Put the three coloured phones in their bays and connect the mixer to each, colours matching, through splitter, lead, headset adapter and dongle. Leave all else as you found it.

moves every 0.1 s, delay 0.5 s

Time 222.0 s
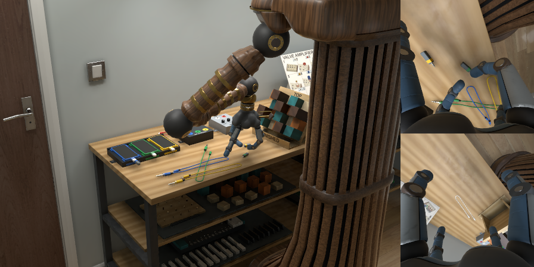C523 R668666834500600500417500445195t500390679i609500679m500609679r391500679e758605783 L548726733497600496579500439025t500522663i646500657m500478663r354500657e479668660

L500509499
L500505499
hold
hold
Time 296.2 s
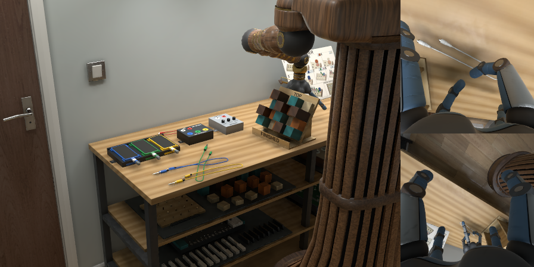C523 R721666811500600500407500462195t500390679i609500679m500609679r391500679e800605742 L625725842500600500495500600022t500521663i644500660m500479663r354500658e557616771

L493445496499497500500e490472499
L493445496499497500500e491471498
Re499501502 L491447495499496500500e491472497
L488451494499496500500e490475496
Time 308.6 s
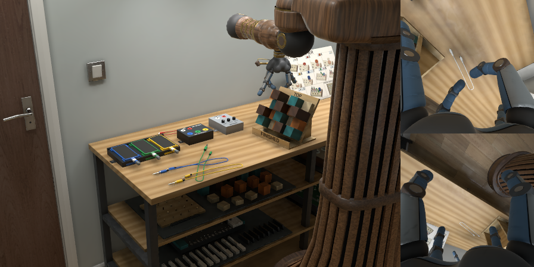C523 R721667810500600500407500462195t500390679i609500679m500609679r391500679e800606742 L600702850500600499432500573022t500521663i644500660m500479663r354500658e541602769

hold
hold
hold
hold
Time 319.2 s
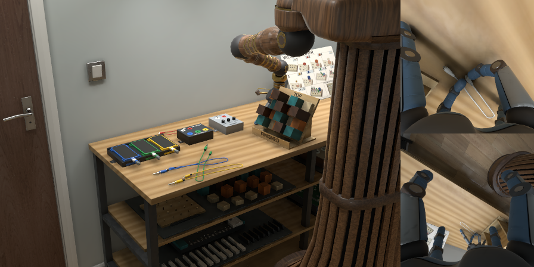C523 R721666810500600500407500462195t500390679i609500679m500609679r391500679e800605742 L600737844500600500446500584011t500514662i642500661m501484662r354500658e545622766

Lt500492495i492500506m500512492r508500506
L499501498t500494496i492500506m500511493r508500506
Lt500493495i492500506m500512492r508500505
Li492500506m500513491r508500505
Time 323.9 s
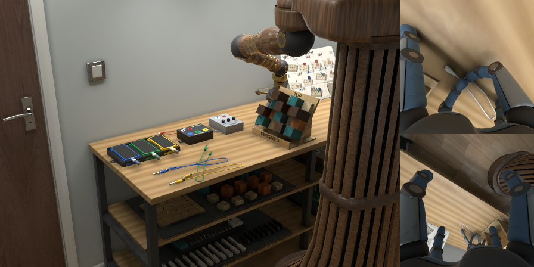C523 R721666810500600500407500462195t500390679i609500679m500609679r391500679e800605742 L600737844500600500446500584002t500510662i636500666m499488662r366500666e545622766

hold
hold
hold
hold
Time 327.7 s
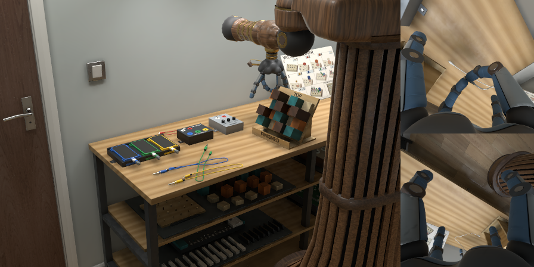C523 R721666811500600500407500462195t500390679i609500679m500609679r391500679e800605742 L589698853500600501444499583002t500510662i621500675m499488662r384500677e536602766

L475454506500498500500e501480500
L475453506e501479498
L473453504500499500500
L471455500500498500500
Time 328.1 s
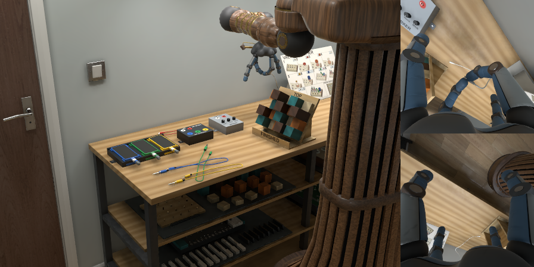C523 R721666811500600500407500462195t500390679i609500679m500609679r391500679e800606742 L579677859500600501443499582002t500510662i617500677m499488662r385500677e533591766

L469456497
L468458494500498500500e494480492
L467468490500498500500
L464480486500498501500
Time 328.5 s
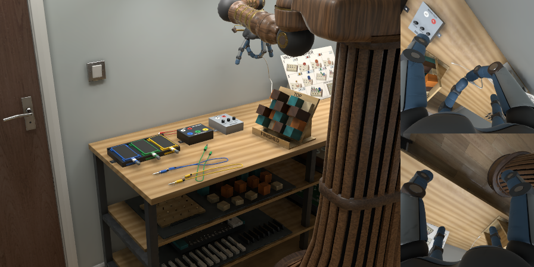C523 R721666810500600500407500462195t500390679i609500679m500609679r391500679e800605742 L568656863500600501442499581002t500510662i616500677m499488662r385500677e531580764

L461497480e476498483
L460511476500499500500e470504479
L461523475500498499500e470509479
L464530476500498499500
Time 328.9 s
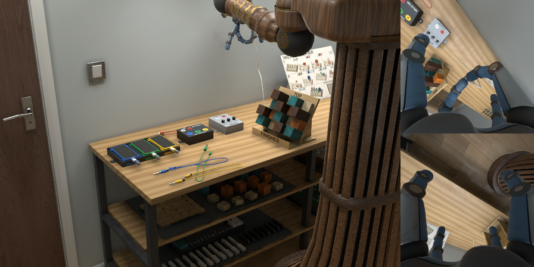C523 R721666811500600500407500462195t500390679i609500679m500609679r391500679e800605742 L554637862501600502439499579002t500510662i616500677m499488662r385500677e527572760

L468534477500498500500
L470538477500498500500
L470539478500498500500e479521481
L469539478501498500500e481518483
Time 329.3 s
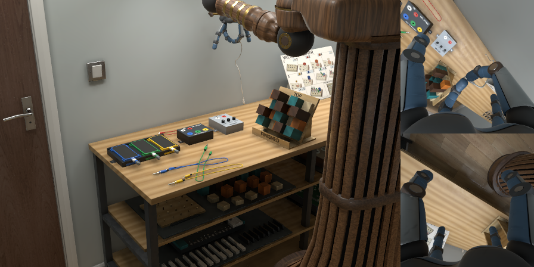C523 R721666810500600500407500462195t500390679i609500679m500609679r391500679e800605742 L538638854500600502438498578002t500510662i616500677m499488662r385500677e514569752

L470539478501497500500e482519481
L472541478500497500500e485521483
L473542479500497500500e487522484
L474542480501497500500e487525483
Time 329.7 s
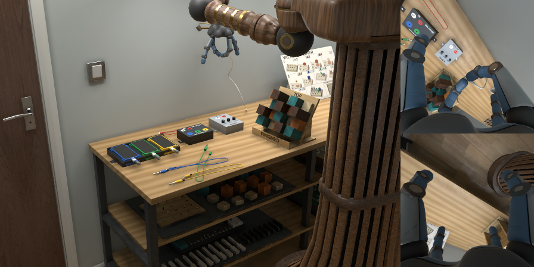C523 R721666810500600500407500462195t500390679i609500679m500609679r391500679e800605742 L523655844500600502435499576002t500510662i616500677m499488662r385500677e501576742

L475542479501496500500e488524483
L475542479501496500500e490524484
L476541478501495500500e491524484
L477539475501494500500e490522480
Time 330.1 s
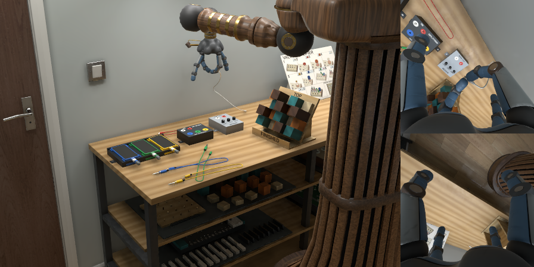C523 R721666810500600500407500462195t500390679i609500679m500609679r391500679e800605742 L510673835500600503432498574002t500510662i616500677m499488662r385500677e493584732

L480535468502491499500e487518474
L484530461502488499500e485514467
L488523455503485499500e483510460
L491522451503484498500e483510455
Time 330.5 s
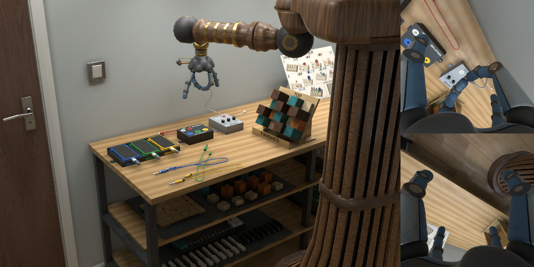C523 R721666811500600500407500462195t500390679i609500679m500609679r391500679e800606742 L499692827501600504428498569002t500510662i616500677m499488662r385500677e487595724

L492516449503485498500e485508453
L493512448502486498500e487504451
L494509447502486498500e490504452
L495507446501487498500e492502449
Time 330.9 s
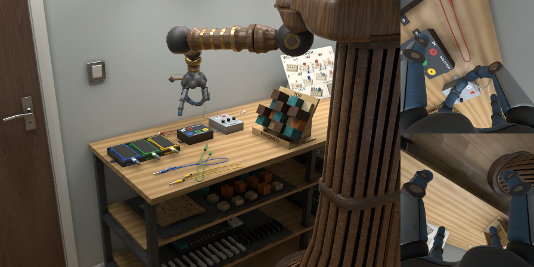C523 R721666811500600500407500462195t500390679i609500679m500609679r391500679e800605742 L491707813501600506418497557002t500510662i616500677m499488662r385500677e480602712

L495504447501488498500e495501449
L496505448501489498500e498502452
L496506456501491498500e500502459
L497508467501493498500e501503470
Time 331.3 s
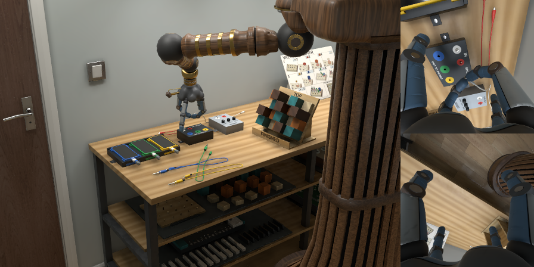C523 R721666810500600500407500462195t500390679i609500679m500609679r391500679e800606742 L488714790501599511407497536002t500510662i616500677m499488662r385500677e473604689

L499510480500496499500e502507484
L499511491e501506496
L500512497499499500500e501508503
L501510499e501509504
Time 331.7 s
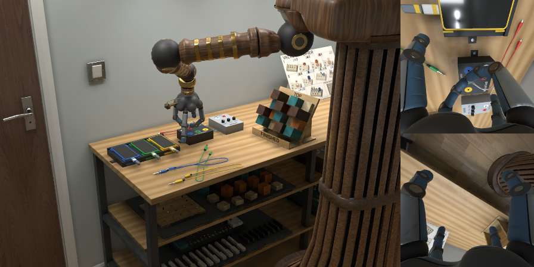C523 R721666810500600500407500462195t500390679i609500679m500609679r391500679e800605742 L485717767501599514402499518002t500510662i616500677m499488662r385500677e470605665

L500507499500500500500e501506503
L500505499e500502502
hold
hold
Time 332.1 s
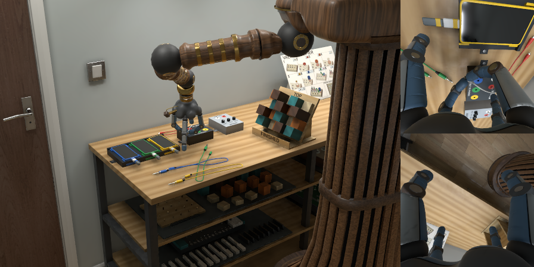C523 R721666810500600500407500462195t500390679i609500679m500609679r391500679e800605743 L484722760502599515401500513002t500510662i616500677m499488662r385500677e471607656

hold
hold
hold
hold
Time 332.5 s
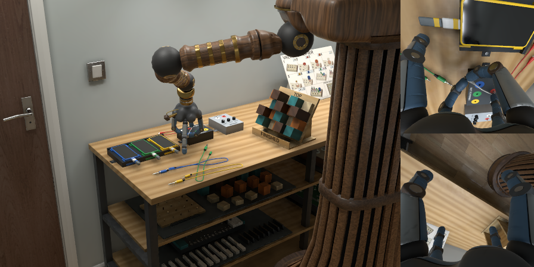C523 R721666810500600500407500462195t500390679i609500679m500609679r391500679e800605742 L484725760502599515401500512002t500510662i616500677m499488662r385500677e471609656

L500500500
hold
hold
hold
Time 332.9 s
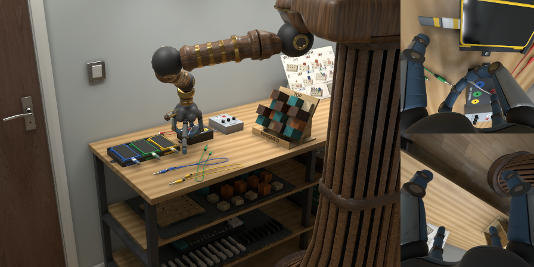C523 R721666810500600500407500462195t500390679i609500679m500609679r391500679e800605742 L485725760502599515401500512002t500510662i616500677m499488662r385500677e471609657

hold
hold
hold
Lt500493495i499500500m501512492
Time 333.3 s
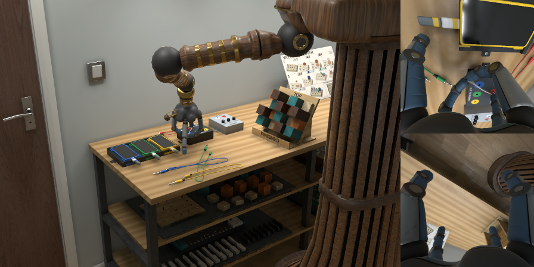C523 R721666810500600500407500462195t500390679i609500679m500609679r391500679e800605742 L484725760502599515401500512002t500510662i616500677m499488662r385500677e471609657

Lt500495496m501509494
Lt500496497m501507495
Lt500496497m501506496
Lt500497498m501505497
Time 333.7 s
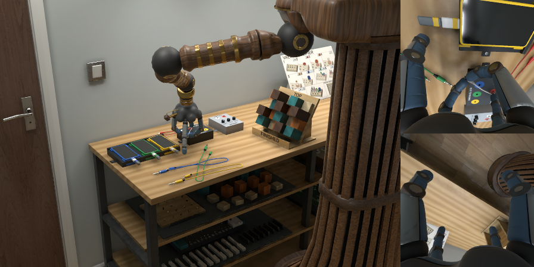C523 R721666810500600500407500462195t500390679i609500679m500609679r391500679e800605742 L484725760502599515401500512002t500510662i616500677m499488662r385500677e471609657

Li502500499m500504497r498500499
Lt500498499i504500498m500504498r496500498
Li506500497m500503498r493500497
Li507500496r492500496
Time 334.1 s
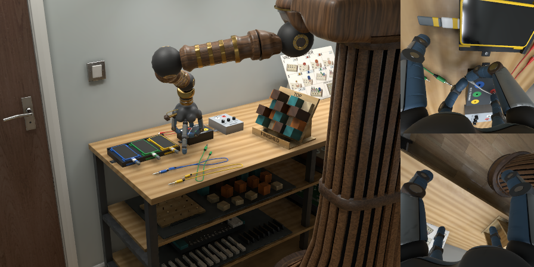C523 R721666810500600500407500462195t500390679i609500679m500609679r391500679e800605742 L484725760502599515401500512002t500510662i615500677m499488662r385500677e471609657

Li507500496r493500496
Li507500497r494500496
Li506500497r495500497
Lr496500498
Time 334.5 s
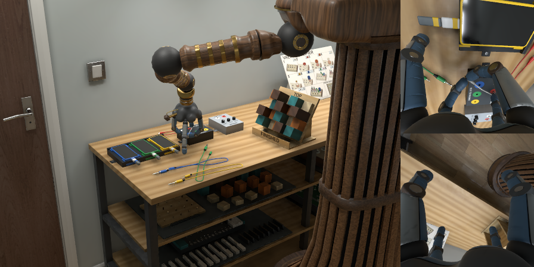C523 R721666810500600500407500462195t500390679i609500679m500609679r391500679e800605742 L484725760502599515401500512003t500510663i617500676m500488662r383500676e471609657

Li502500499r497500498
Li502500499r498500499
Li502500499r498500499
L501501499t500498499i502500499m500502499r498500499
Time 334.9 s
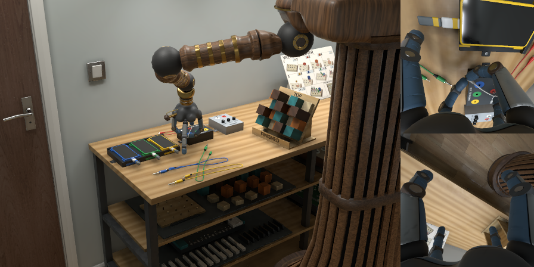C523 R721666810500600500407500462195t500390679i609500679m500609679r391500679e800605742 L484725760502599515401500512003t500511663i626500672m500488663r374500672e471609657

L501502499i502500498r498500499
L500503500i503500498r497500498
L500503500
L501504499i503500498r497500498
L501504499t500499499
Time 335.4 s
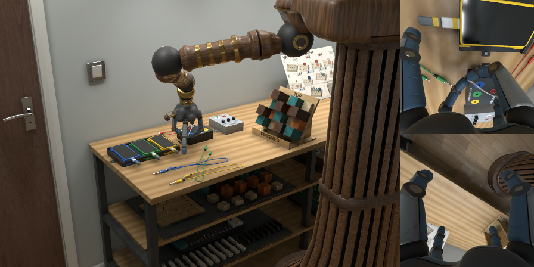C523 R721666810500600500407500462195t500390679i609500679m500609679r391500679e800605742 L484725760502599515401500512003t500511663i630500670m500488663r370500669e471609657

L500504500i502500499
L500505500r499500499
L501505501
L501504501
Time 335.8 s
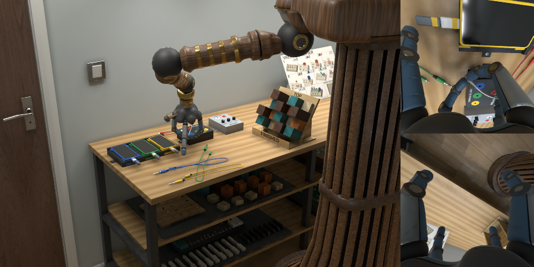C523 R721666810500600500407500462195t500390679i609500679m500609679r391500679e800605742 L484726760502599515401500512003t500510663i633500667m500488663r367500668e471610657

L501504501i501500499r499500499
L501503502
L501502503
L501501504
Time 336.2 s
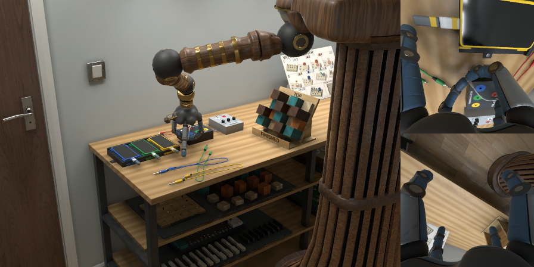C523 R721666810500600500407500462195t500390679i609500679m500609679r391500679e800605743 L484728760502599515401500512004t500511663i636500666m500488663r365500666e471612657

L501500504
L502500505
hold
hold
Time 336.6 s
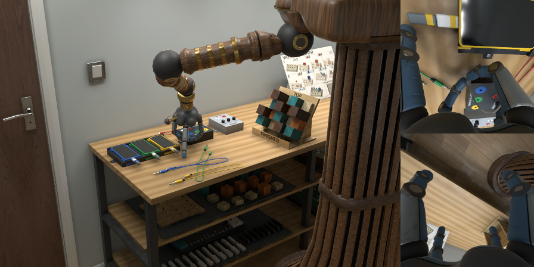C523 R721666810500600500407500462195t500390679i609500679m500609679r391500679e800606743 L485730761502599514401500512004t500511663i636500665m501488663r364500666e472613658

hold
hold
hold
hold
